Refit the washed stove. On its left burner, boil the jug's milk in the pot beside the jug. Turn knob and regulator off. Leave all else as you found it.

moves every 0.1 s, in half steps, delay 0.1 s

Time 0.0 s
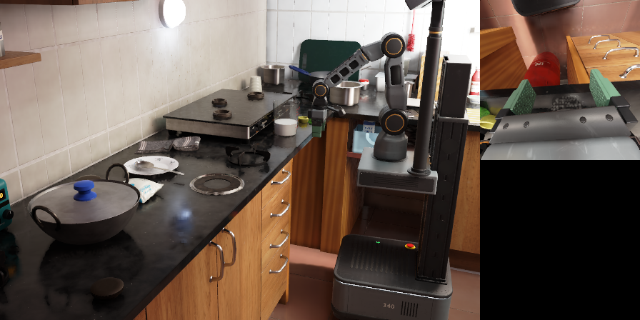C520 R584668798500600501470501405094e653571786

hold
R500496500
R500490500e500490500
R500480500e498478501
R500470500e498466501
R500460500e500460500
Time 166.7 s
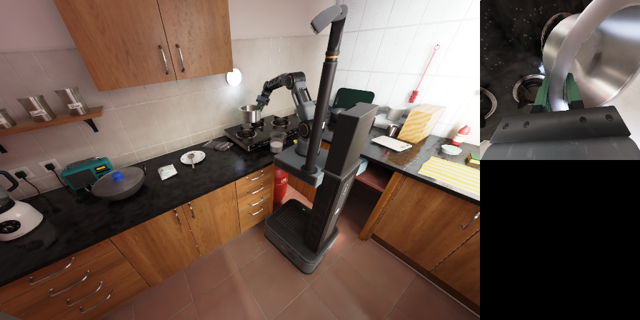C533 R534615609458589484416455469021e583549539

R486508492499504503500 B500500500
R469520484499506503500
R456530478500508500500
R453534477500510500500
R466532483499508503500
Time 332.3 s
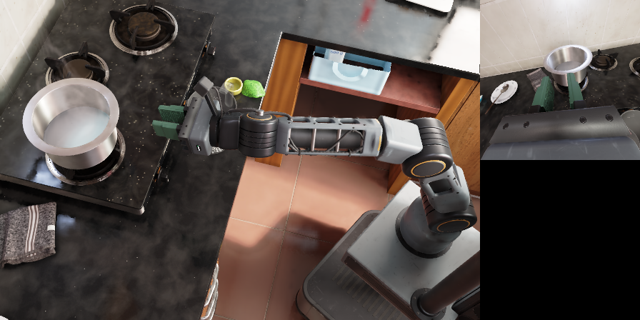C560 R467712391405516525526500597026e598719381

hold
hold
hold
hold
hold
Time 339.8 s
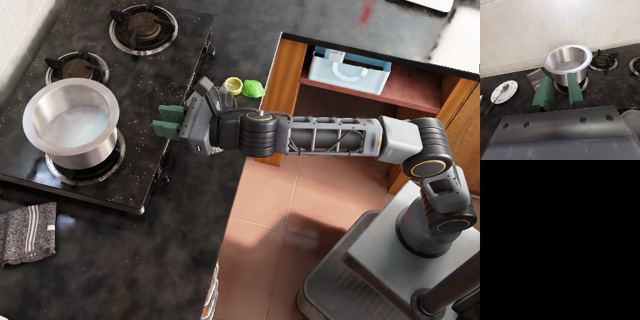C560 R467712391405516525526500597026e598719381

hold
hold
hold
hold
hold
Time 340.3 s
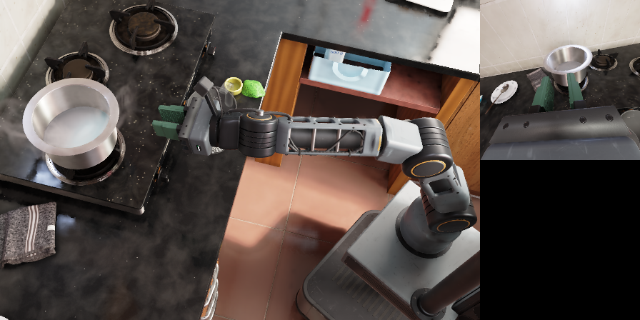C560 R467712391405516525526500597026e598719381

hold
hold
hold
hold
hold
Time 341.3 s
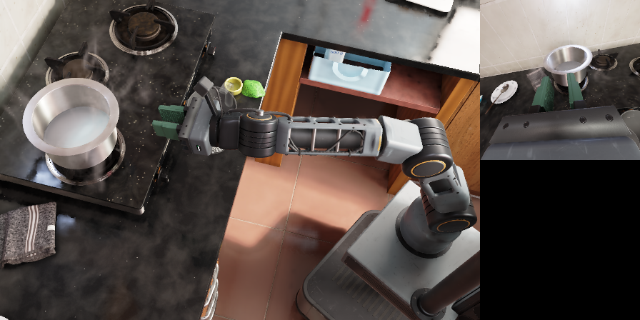C560 R467712391405516525526500597026e598719381

hold
hold
hold
hold
hold
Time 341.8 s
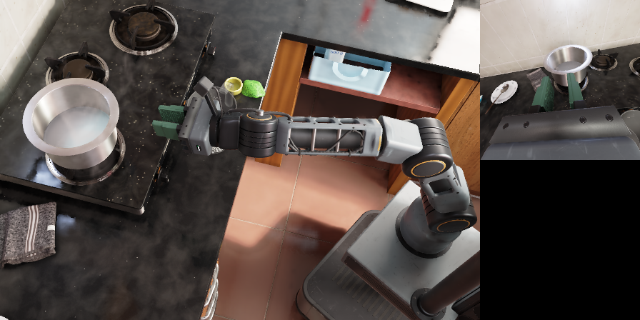C560 R467712391405516525526500597026e598719381

hold
hold
hold
hold
hold
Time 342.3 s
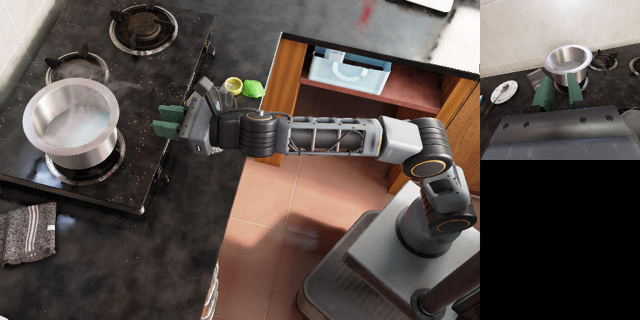C560 R467712391405516525526500597026e598719381

hold
hold
hold
hold
hold
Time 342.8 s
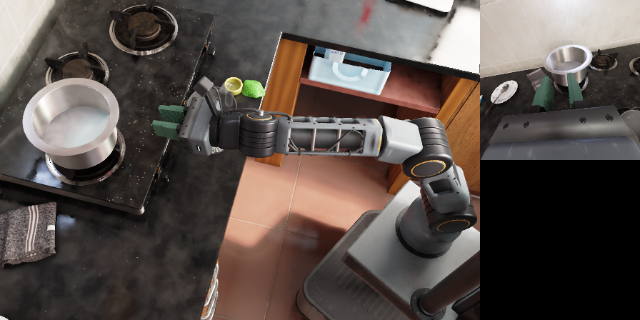C560 R467712391405516525526500597026e598719381

hold
hold
hold
hold
hold
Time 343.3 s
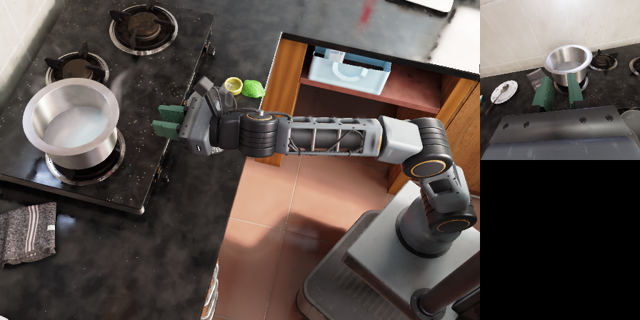C560 R467712391405516525526500597026e598719381

hold
hold
hold
hold
hold
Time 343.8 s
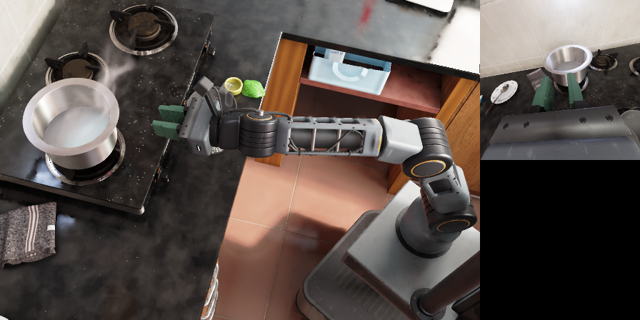C560 R467712391405516525526500597026e598719381

hold
hold
hold
hold
hold
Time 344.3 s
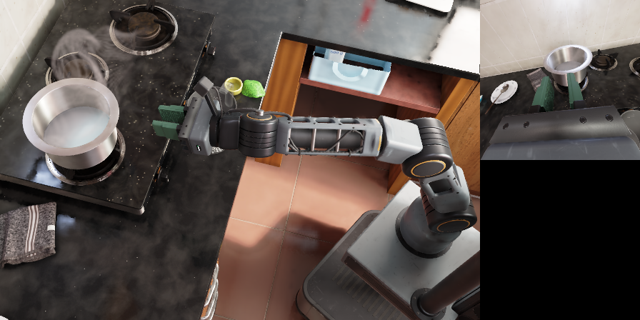C560 R467712391405516525526500597026e598719381

hold
hold
hold
hold
hold
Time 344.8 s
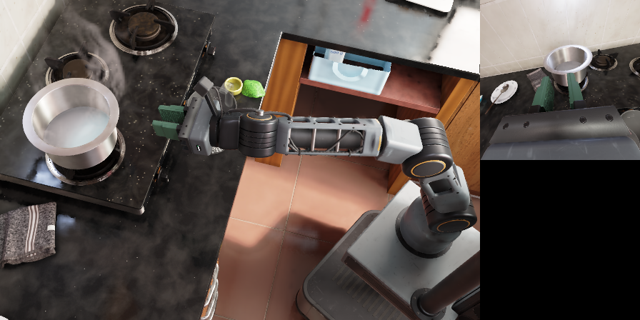C560 R467712391405516525526500597026e598719381

hold
hold
hold
hold
hold
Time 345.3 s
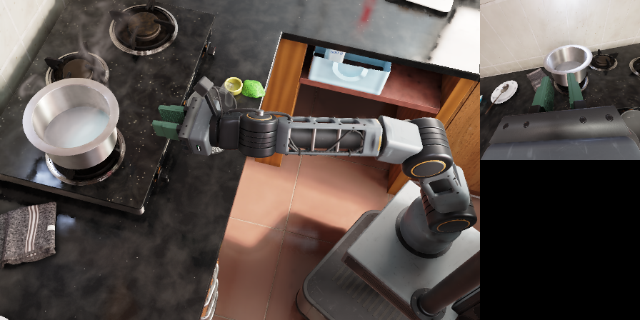C560 R467712391405516525526500597026e598719381

hold
hold
hold
hold
hold
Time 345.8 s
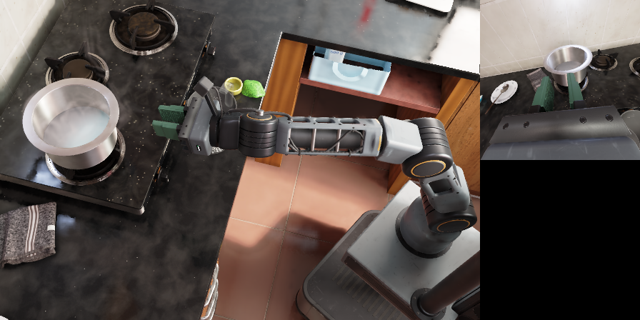C560 R467712391405516525526500597026e598719381

hold
hold
hold
hold
hold
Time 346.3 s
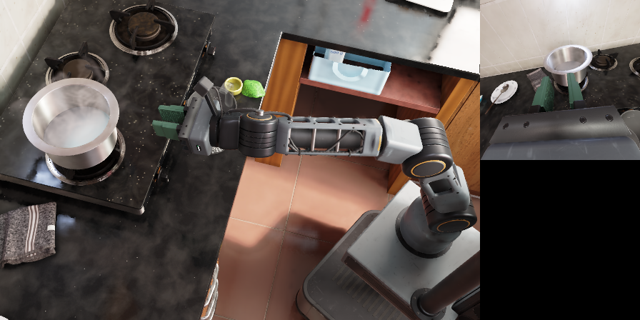C560 R467712391405516525526500597026e598719381

hold
hold
hold
hold
hold
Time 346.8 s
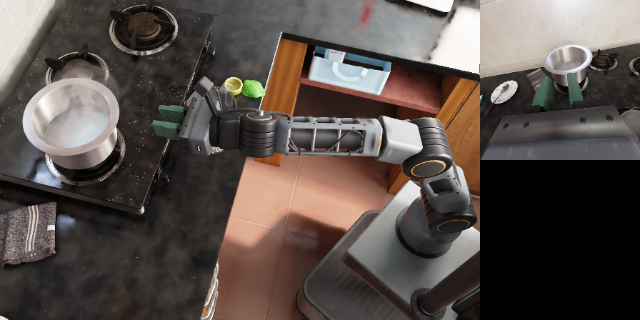C560 R467712391405516525526500597026e598719381

hold
hold
hold
hold
hold
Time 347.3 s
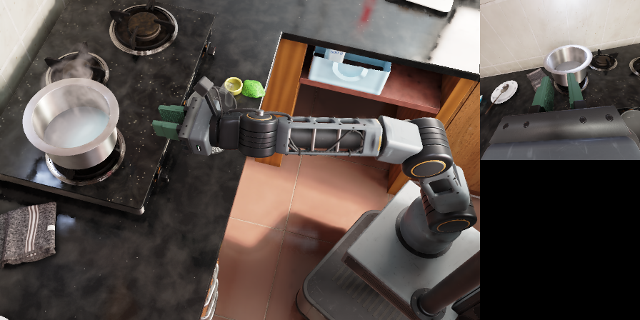C560 R467712391405516525526500597026e598719381

hold
hold
hold
hold
hold
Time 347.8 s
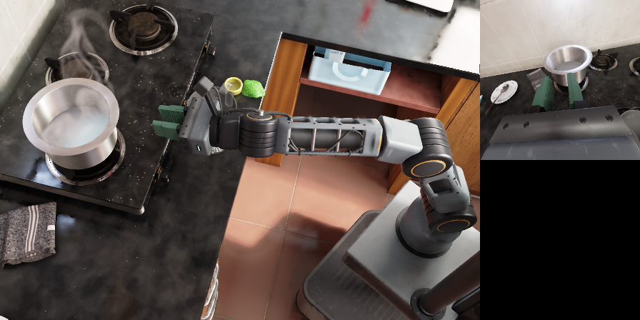C560 R467712391405516525526500597026e598719381

hold
hold
hold
hold
hold
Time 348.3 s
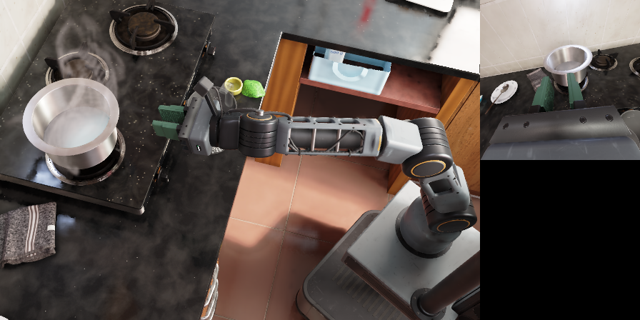C560 R467712391405516525526500597026e598719381

hold
hold
hold
hold
hold
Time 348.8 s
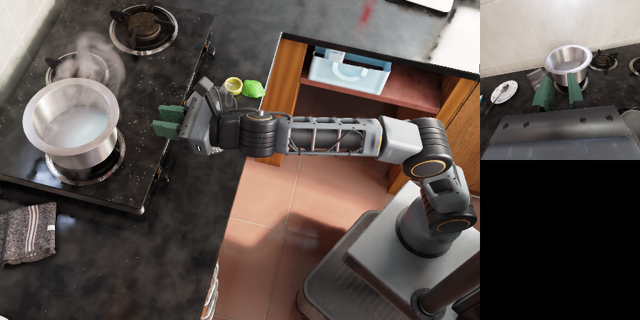C560 R467712391405516525526500597026e598719381

hold
hold
hold
hold
hold
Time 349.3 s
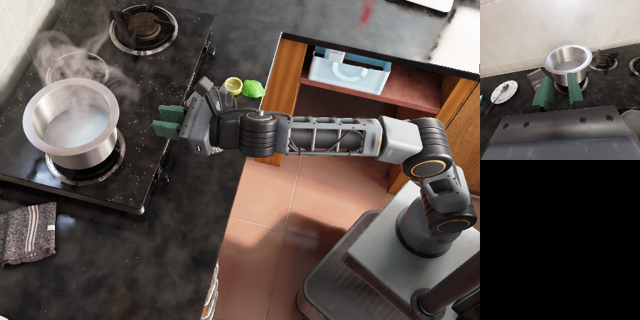C560 R467712391405516525526500597026e598719381

hold
hold
hold
hold
hold
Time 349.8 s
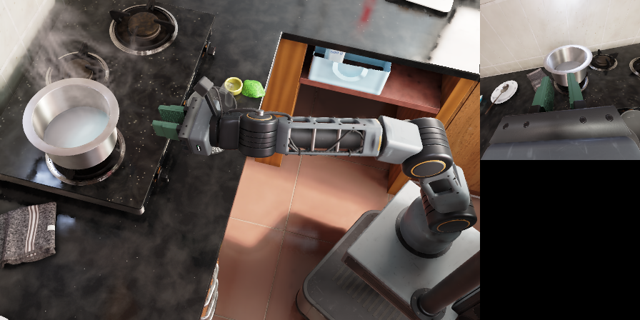C560 R467712391405516525526500597026e598719381

hold
hold
hold
hold
hold
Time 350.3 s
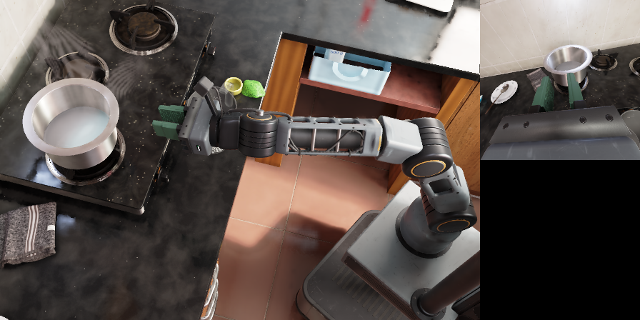C560 R467712391405516525526500597026e598719381

hold
hold
hold
hold
hold
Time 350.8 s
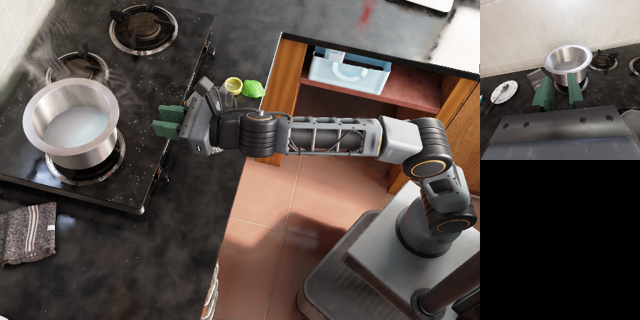C560 R467712391405516525526500597026e598719381

hold
hold
hold
hold
hold
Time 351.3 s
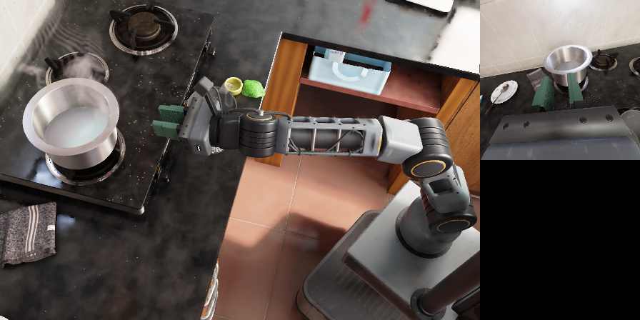C560 R467712391405516525526500597026e598719381

hold
hold
hold
hold
hold
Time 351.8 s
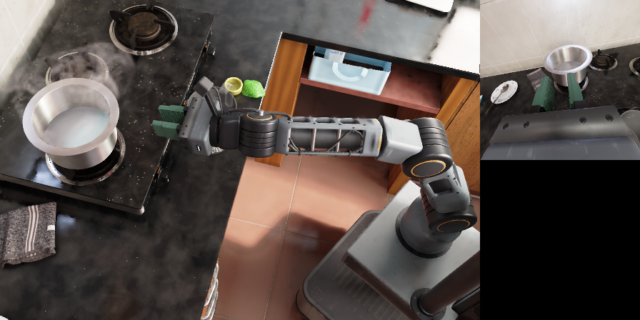C560 R467712391405516525526500597026e598719381

hold
hold
hold
hold
hold
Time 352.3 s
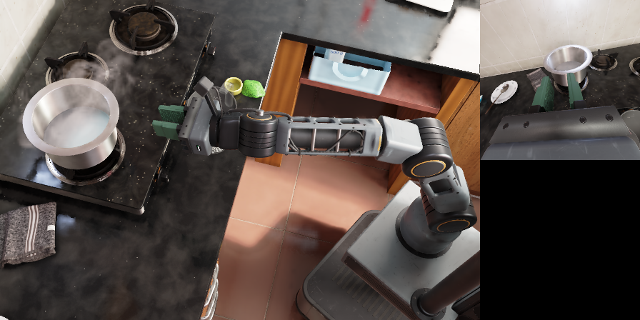C560 R467712391405516525526500597026e598719381

hold
hold
hold
hold
hold
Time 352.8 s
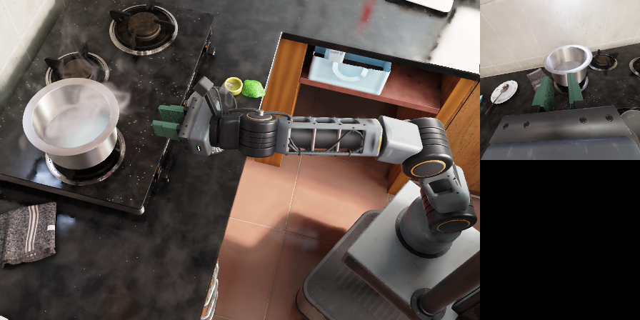C560 R467712391405516525526500597026e598719381

hold
hold
hold
hold
hold
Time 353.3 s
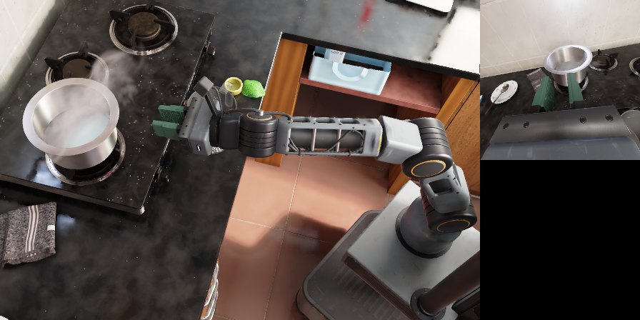C560 R467712391405516525526500597026e598719381

hold
hold
hold
hold
hold
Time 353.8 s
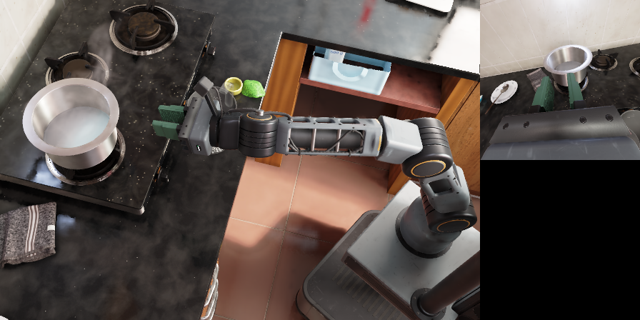C560 R467712391405516525526500597026e598719381

hold
hold
hold
hold
hold
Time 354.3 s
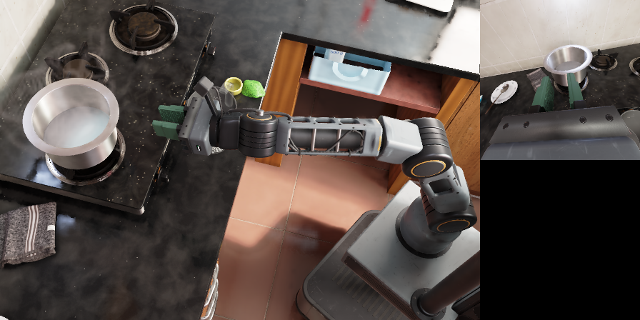C560 R467712391405516525526500597026e598719381

hold
hold
hold
hold
hold
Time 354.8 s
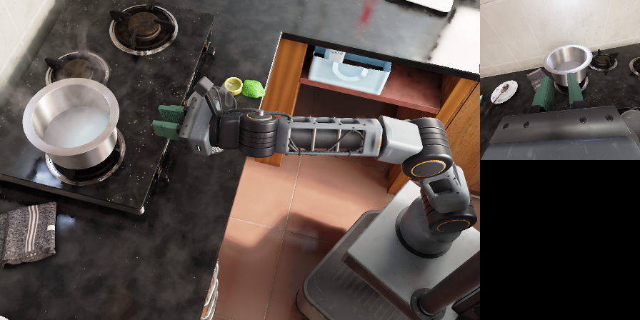C560 R467712391405516525526500597026e598719381

hold
hold
hold
hold
hold
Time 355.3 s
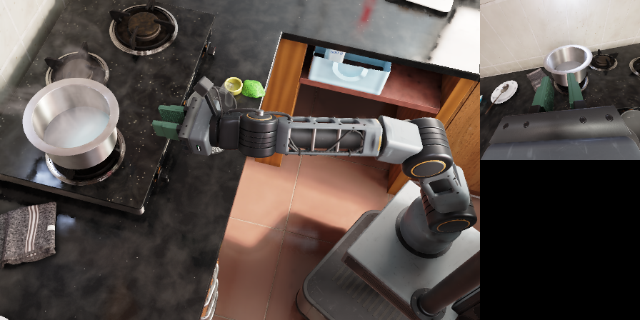C560 R467712391405516525526500597026e598719381

hold
hold
hold
hold
hold
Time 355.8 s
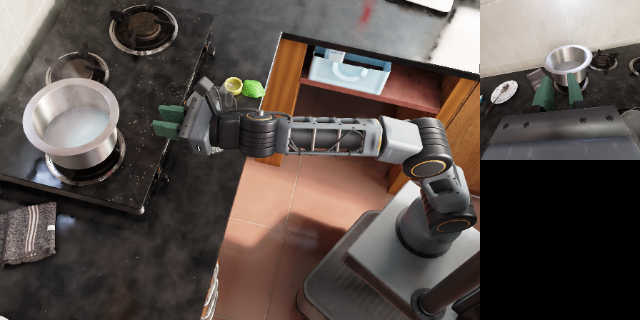C560 R467712391405516525526500597026e598719381

hold
hold
hold
hold
hold
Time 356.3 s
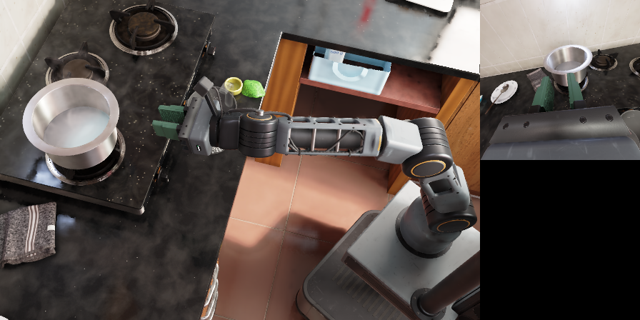C560 R467712391405516525526500597026e598719381

hold
hold
hold
hold
hold
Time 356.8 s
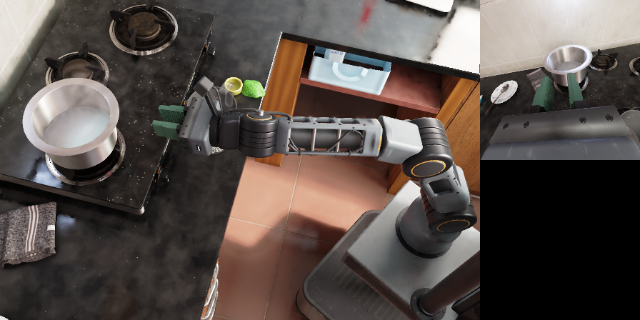C560 R467712391405516525526500597026e598719381

hold
hold
hold
hold
hold
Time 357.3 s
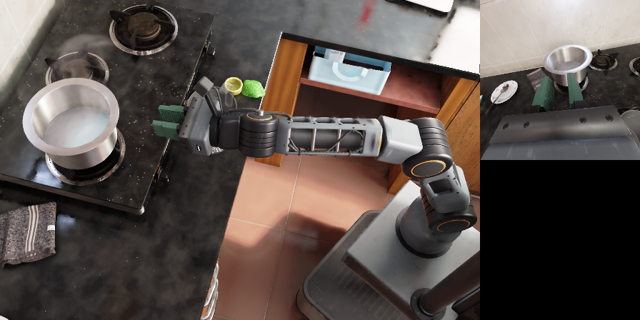C560 R467712391405516525526500597026e598719381

hold
hold
hold
hold
hold
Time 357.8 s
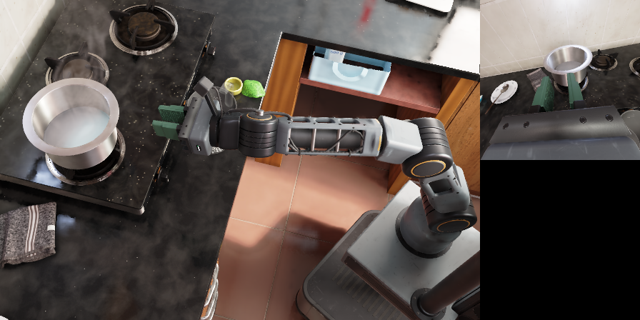C560 R467712391405516525526500597026e598719381

hold
hold
hold
hold
hold
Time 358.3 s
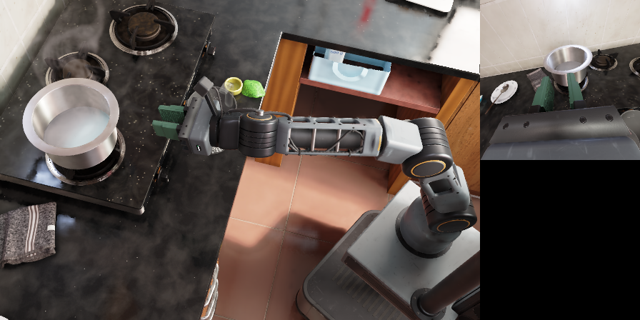C560 R467712391405516525526500597026e598719381

hold
hold
hold
hold
hold
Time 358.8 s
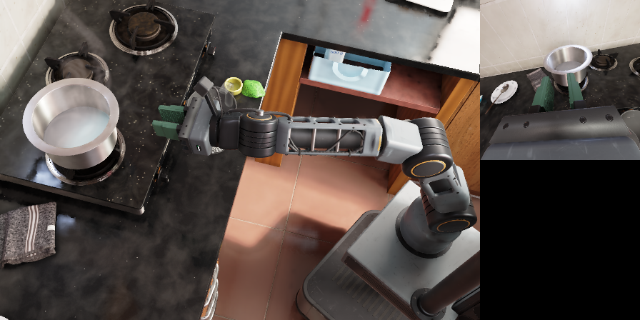C560 R467712391405516525526500597026e598719381

hold
hold
hold
hold
hold
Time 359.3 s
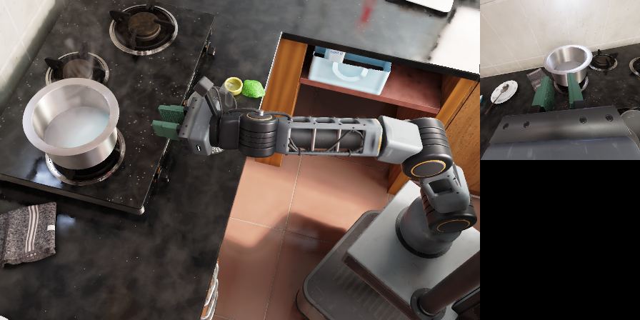C560 R467712391405516525526500597026e598719381

hold
hold
hold
hold
hold
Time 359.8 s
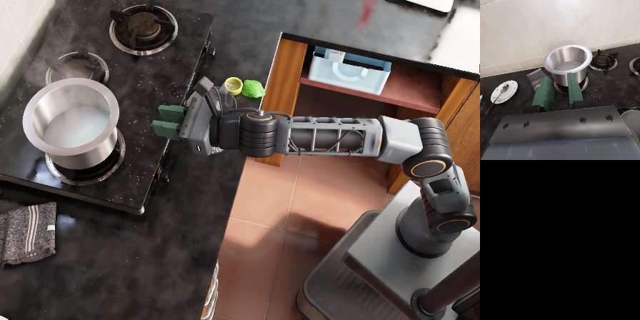C560 R467712391405516525526500597026e598719381

hold
hold
hold
hold
hold
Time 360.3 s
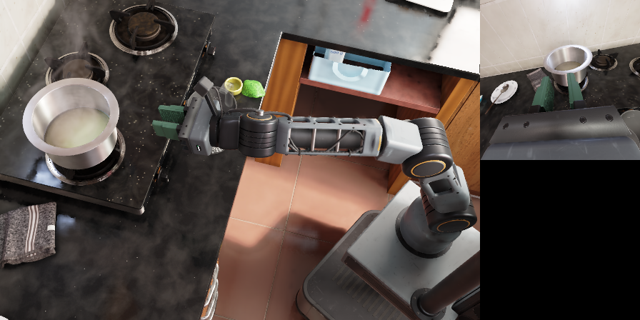C560 R467712391405516525526500597026e598719381

hold
hold
hold
hold
hold
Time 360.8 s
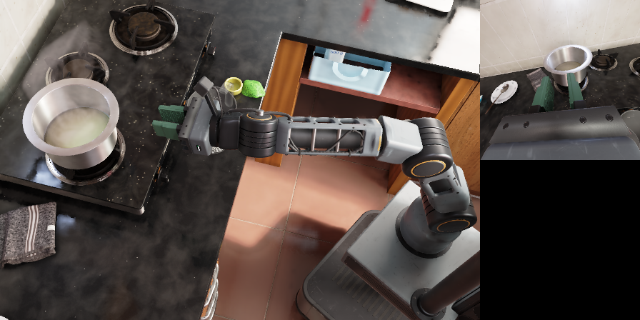C560 R467712391405516525526500597026e598719381

hold
hold
hold
hold
hold
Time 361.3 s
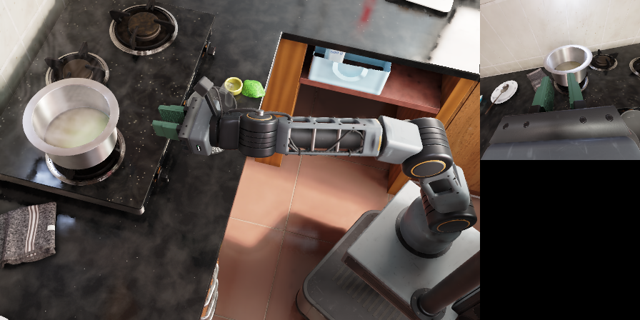C560 R467712391405516525526500597026e598719381

hold
hold
R500502500
R500510500e500510500
R500520502e500522500
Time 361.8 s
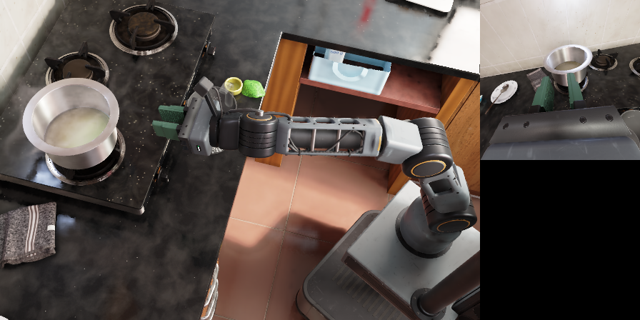C560 R467713391405516525526500597026e598719381

R500532502e500534500
R500540500e502538500
R500550500e502538500
R502548500e502538500
R500542500e502540500
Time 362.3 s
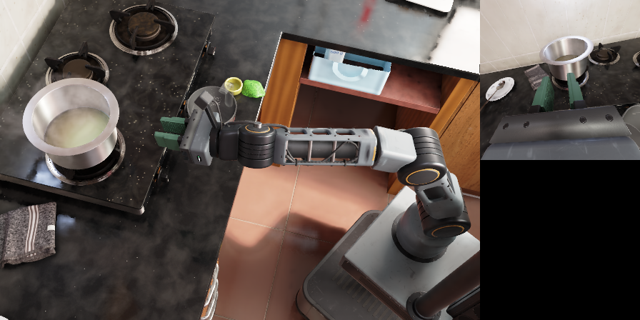C560 R467723392405516525526500597026e598728381

R500540500e500540500
R500540500e500540500
R500538500e500540500
R500536500e500540500
R500540500e500540500
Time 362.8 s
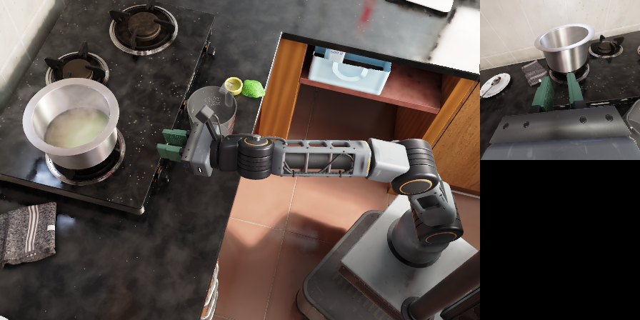C560 R467735392405516525526500597026e598739381

R500540500e500540500
R500540500e500540500
R500540500e500540500
R500536500e500540500
R502536500e500540500
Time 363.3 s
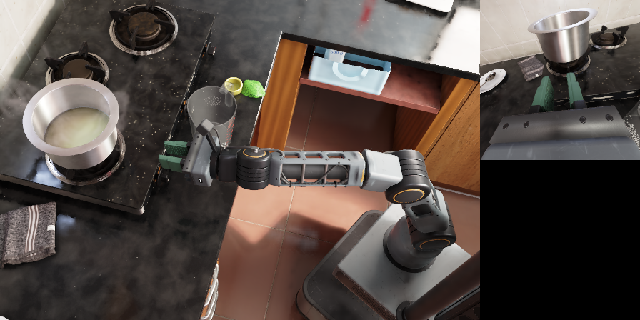C560 R467745392405516525526500597026e598750381

R500542500e500540500
R500540500e500540500
R500534500e500540500
R500526500e498540500
R500516500e498526500
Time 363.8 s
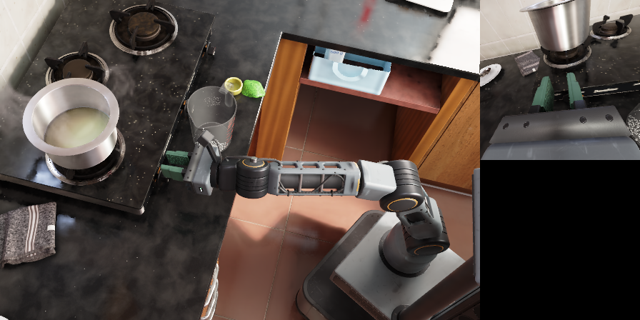C560 R467756391405516525526500597026e598761381

hold
hold
hold
hold
R507522503500500498500
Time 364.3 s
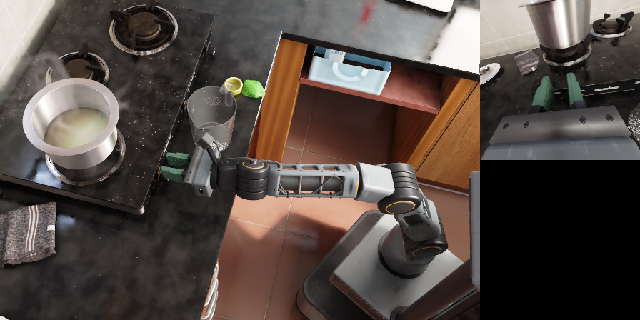C560 R467757391405516525526500597026e598764381

R515542503499500494500
R517552505498500492500
R519556504498500492500
R519560504498500492500
R517556505496500493500
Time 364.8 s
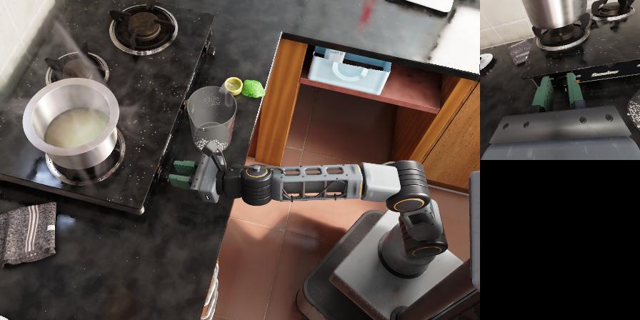C560 R471769392406521525525500597026e603762381

R502544508
R483530508
R473520508500500498500
R471512508
R473508508
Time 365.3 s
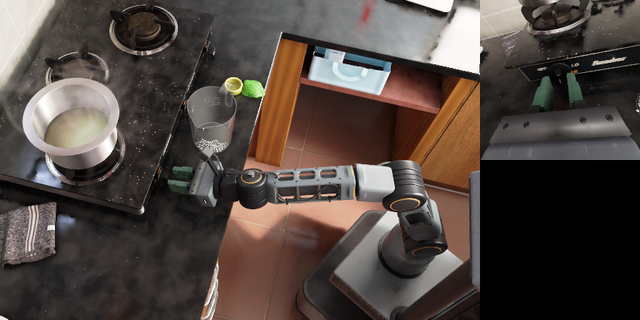C560 R468779394406525525525500597026e601763382

R477506507
R487502505
hold
R500500500
R500500500500500500497
